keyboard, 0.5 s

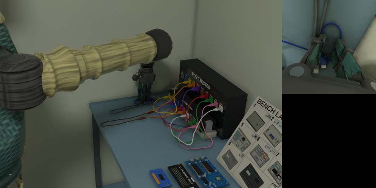R 28 838 1627, -7 100 -2, -40 -1 92, 26. Base. Camera 862, 1 45 89, 100 -2 0

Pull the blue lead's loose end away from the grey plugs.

> d15 f2 w4 i1 q3 l2
